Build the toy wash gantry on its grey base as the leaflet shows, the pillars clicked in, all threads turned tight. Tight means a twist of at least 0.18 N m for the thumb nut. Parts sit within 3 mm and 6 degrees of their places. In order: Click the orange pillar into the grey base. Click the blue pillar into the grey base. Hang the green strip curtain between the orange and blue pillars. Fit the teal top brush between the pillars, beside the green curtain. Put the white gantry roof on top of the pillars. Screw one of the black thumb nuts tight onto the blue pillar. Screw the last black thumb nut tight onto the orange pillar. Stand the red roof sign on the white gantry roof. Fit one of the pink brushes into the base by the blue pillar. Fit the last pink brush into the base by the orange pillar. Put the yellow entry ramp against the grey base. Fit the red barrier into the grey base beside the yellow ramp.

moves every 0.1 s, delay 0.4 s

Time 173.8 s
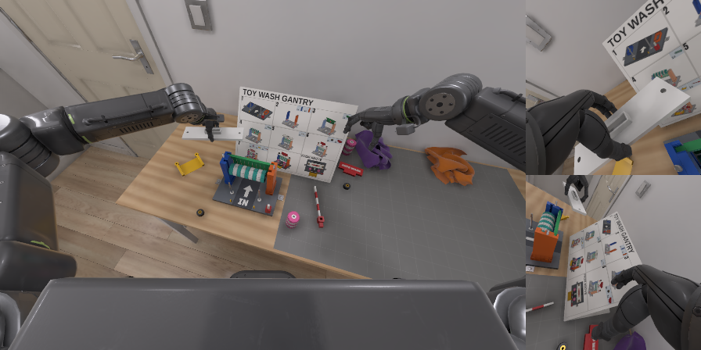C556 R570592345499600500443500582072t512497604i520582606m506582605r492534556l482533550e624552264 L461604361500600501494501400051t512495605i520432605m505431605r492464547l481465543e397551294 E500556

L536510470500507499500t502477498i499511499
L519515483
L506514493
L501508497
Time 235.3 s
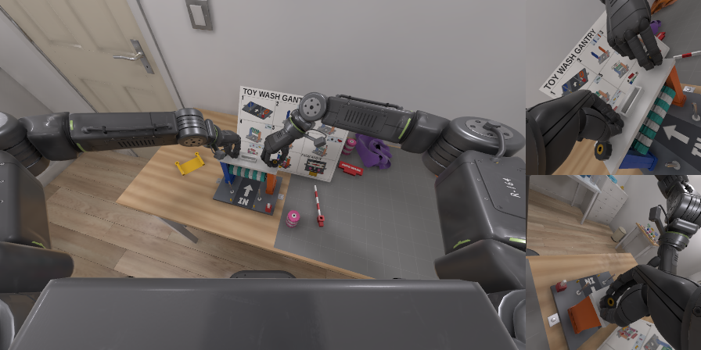C556 R508611336499600498403498475019t513522604i519554605m505554605r491536547l482535543e591559304 L474613345499600500438500421000t512464604i520459605m505458605r492464547l482465543e396549294 E500556

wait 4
R500501501500505500500
R500501501500512500500
R501501501500521500500
R501500501500529500500
R501500501500539500500
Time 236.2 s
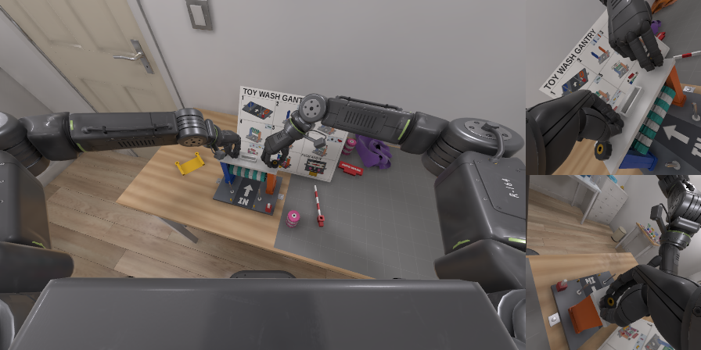C556 R509611336499600498403499475019t513522604i519554605m505554605r491536547l482535543e591559304 L474613345500600500438500421000t512464604i520459605m505458605r492464547l482465543e396549294 E500556

R501501501500546500500
R501501500500550501500
R501501500500551501500
R501501500500551501500
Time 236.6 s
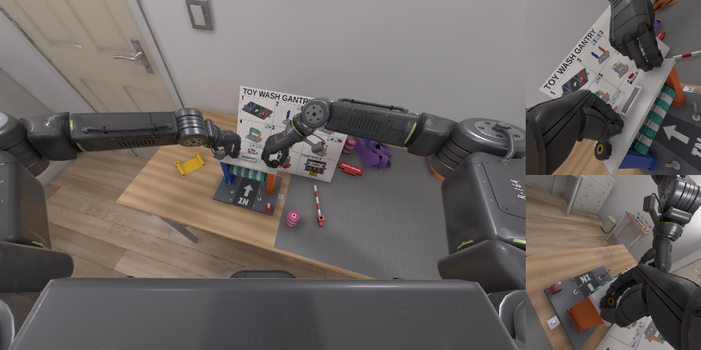C556 R509611336499600499400499495019t513522604i519554605m505554605r491536547l482535543e594558302 L474613345500600500438500422000t512464604i520459605m505458605r492464547l482465543e396549294 E500556

R501501501500551501500e491509505
R501500501501547501500
R500500501501541500500
R500501501501532500500
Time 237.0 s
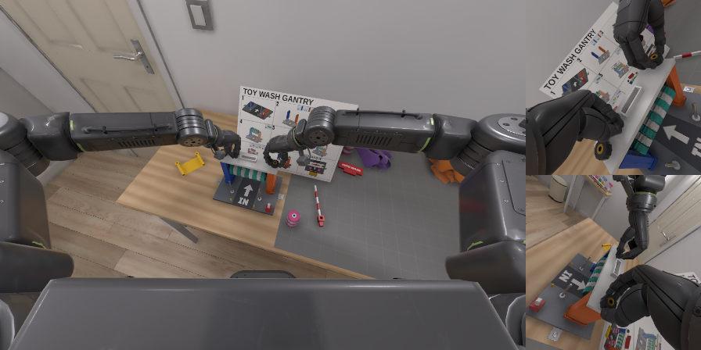C556 R509612336499600499417500556019t512522604i519554605m505554605r491536547l482535543e598555300 L474613345500600500438500422000t512464604i520459605m505458605r492464547l482465543e396549294 E500556

R500501501500523500500e486501509
R501501501500513500500
hold
hold
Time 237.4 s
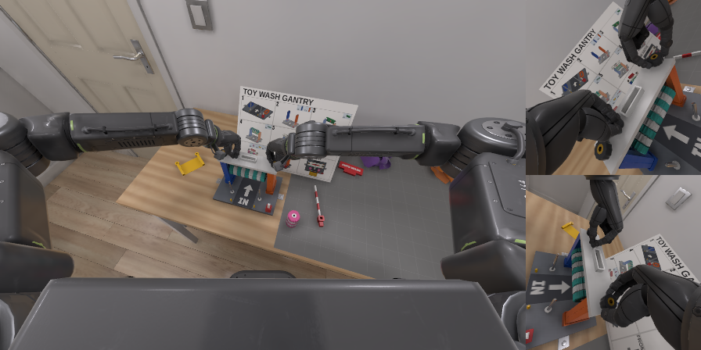C556 R509612336498600501457499590019t512522604i519554605m505554605r491536547l482535543e593558302 L474613345500600500438500421000t512464604i520459605m505458605r492464547l482465543e396550294 E500556

hold
R499499503499501499500t501509498i499495499m500495498e496495503
R498498506498500498500t500503499i500498499m500498499e491488506
R493498507498495498500t500499500i500501500m500501500
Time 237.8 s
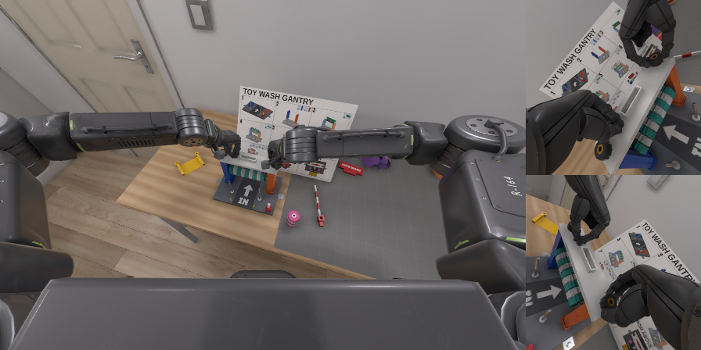C556 R509611336498600501471498596019t512522604i519554605m505554605r491536547l482535543e591557304 L474613345500600500438500421000t512464604i520459605m505458605r492464547l482465543e396549294 E500556

R489499506499490499500i500502500m500502500
R488499505500488500500t501501500i500504501m500504501
R490500504500489500500t502503499i500504500m500504500
R492500505500490500500t502504499i500504500
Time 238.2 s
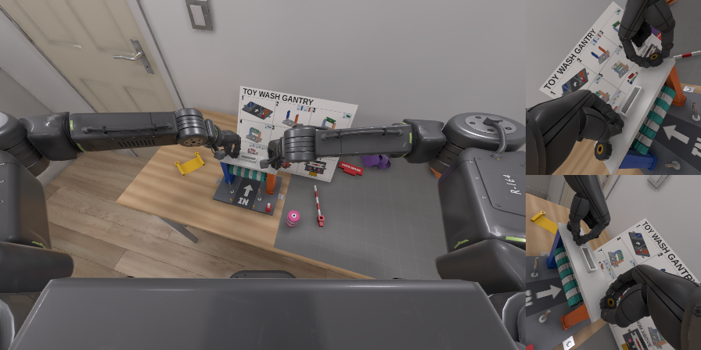C556 R508611337499600500472500596020t511520605i519553605m505553605r491536547l482535543e590556305 L474613345499600500438500421000t512464604i520459605m505458605r492464547l482465543e396549294 E500556

R494500505500491500500t502506499m500502500
R495500506500491501500
R496500506500491501500t501508499
R497500507500491501500t500509499
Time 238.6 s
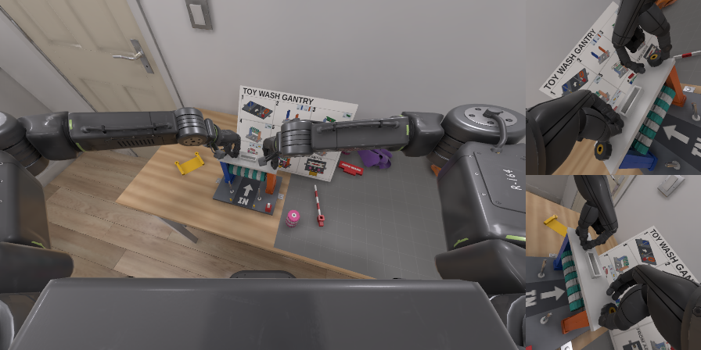C556 R505611338501600499459501591031t511513605i519557605m505557605r491536547l482535543e588554306 L474612345499600500438500421000t512464604i520459605m505458605r492464547l482465543e395549294 E500556

R498500507501491500500t499510499
R499500508501491500500t497510499
R500500508500491500500t496509499
R502500507500491500500t494506499
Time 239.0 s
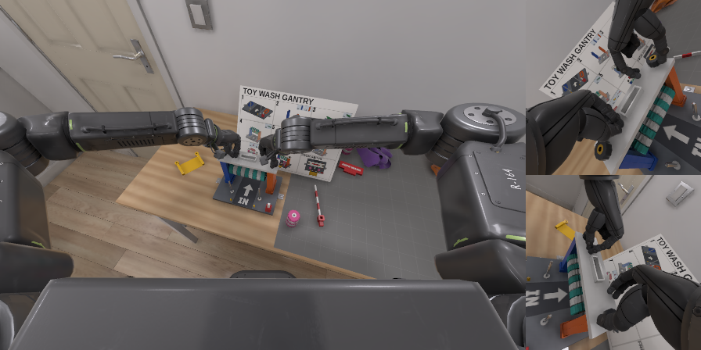C556 R503611339500600499451501587034t514512605i519559605m505558605r491536547l482535543e588553306 L474612346499600500438500421000t512464604i520459605m505458605r492464547l482465543e396549294 E500556

R503500506500491500500 L500510500
R504500505500491500500t493500499
R505501504500491501500t495497500
R505501503500492501500t496495500e506494497
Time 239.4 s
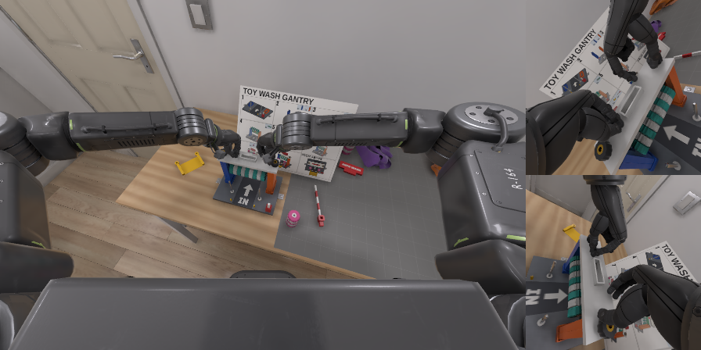C556 R502611341500600500442501582026t516520604i519559605m505558605r491536547l482535543e588553306 L474612346500600500438500421000t512463604i520460605m505458605r492464547l482465543e396549294 E500556

R505501502500492500500t498493501e506495497
R505501501500492500500t499492501e504494498
R506501501500491500500t500491502e505498497
R507501500500491500500t501490502e507498496
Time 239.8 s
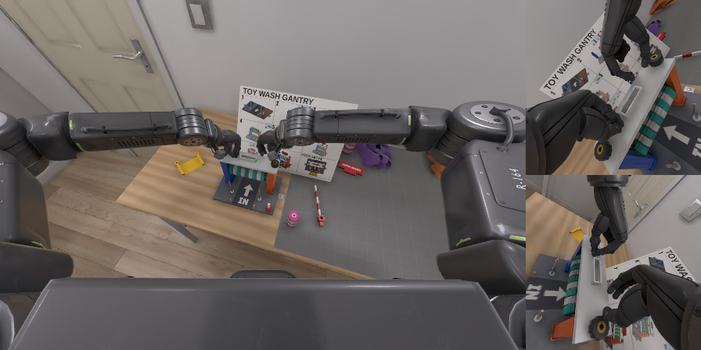C556 R503610343500600500433500574021t510525603i519559605m505558605r491536547l482535543e590552305 L474612345500600500438500422000t512463604i520460605m505458605r492464547l482465543e396549294 E500556

R507501498500491500500t501489502
R506501496500491500500t502490501
R505501495500492500500t503490501
R504501495499492500500t504492501
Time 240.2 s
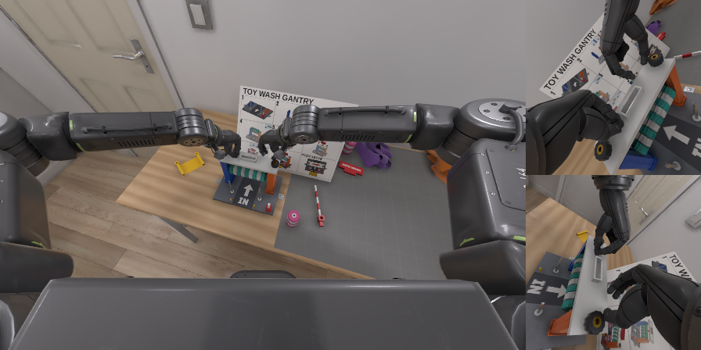C556 R504610343500600500427500569023t509523603i519559605m505558605r491536547l482535543e591550305 L475612345500600500438500422000t512463604i520460605m505458605r492464547l482465543e396549294 E500556

R504501494499492500500t505494500
R503500494499491500500t505497500
R502500493500491500500t505500500
R501500493500491501500t503502500
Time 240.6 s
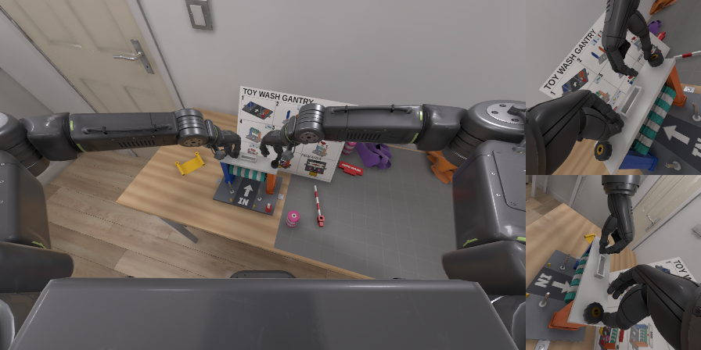C556 R506611342501600500420500560031t508515604i519559605m505558605r491536547l482535543e593550303 L474613345500600500438500422000t512463604i520460605m505458605r492464547l482465543e396550294 E500556

R500500493500492501500t502503500
R499500493500492500500t501505500
R498500494500492500500t501505500
R498500494500491500500t501505500
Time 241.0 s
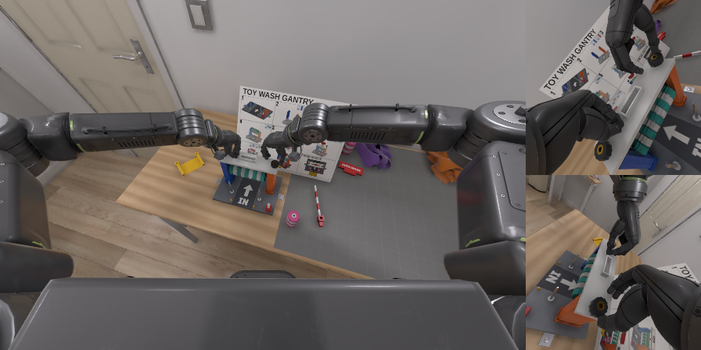C556 R507611340501600499415501552035t512511605i519559605m505558605r491536547l482535543e594550302 L474613345500600500438500421000t512463604i520460605m505458605r492464547l482465543e395550294 E500556

R497500494500491500500t501505500
R496501494499491500500t501506499
R494501495499492500500t501506499
R494501496500492500500t501506499e496497503
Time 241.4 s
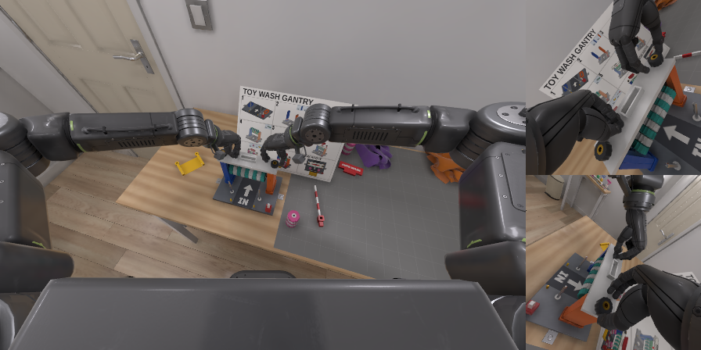C556 R507611338500600500410500543033t513513605i519559605m505558605r491536547l482535543e595550302 L474613345500600500438500421000t512463604i520460604m505458605r492464547l482465543e395550294 E500556

R494500496500492500500t501506499
R494500497500491500500
R493500498500491500500t500507499
R493500500500491500500t500507499
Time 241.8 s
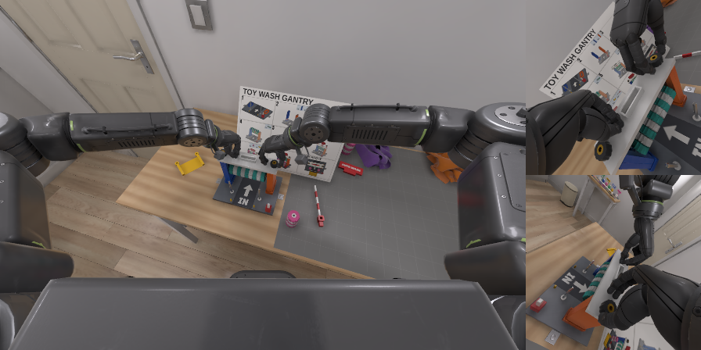C556 R505611335500600499405500532031t512515604i519559605m505558605r491536547l482535543e594550302 L474613345499600500438500421000t512463604i520460604m505458605r492464547l482465543e395550294 E500556

R493500501500492500500t499508499
R493500502500492500500t498508499
R494500503500492500500t497508499
R494500504500491501500t496507499
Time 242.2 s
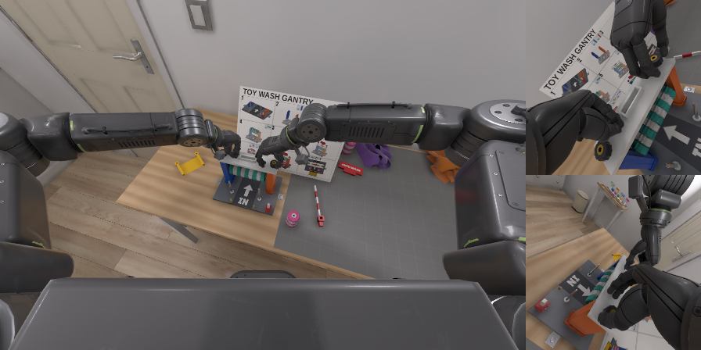C556 R503611334500600500403501522031t514515604i519559605m505558605r491536547l482535543e592550304 L474613346499600500438500421000t512463604i520460604m505458605r492464547l482465543e395550294 E500556

R495500505500491501500t495505499
R497501506500491500500t494503499
R498501506500492500500t493500500
R499501506500492500500t493497500
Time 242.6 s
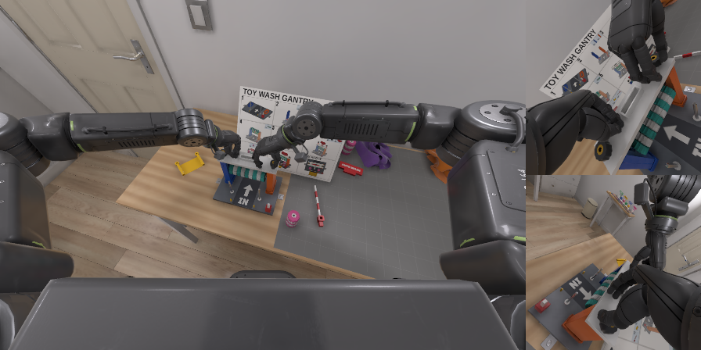C556 R501611334501600500401501513026t516519604i519559605m505558606r491536547l482535543e590552305 L474613346500600501438500421000t512463604i520460605m505458605r492464547l482465543e395550294 E500556

R500501506500492500500t493495501
R502501506500491500500t496494501
R503501506500491500500t497492501
R504501505500491500500t498491501
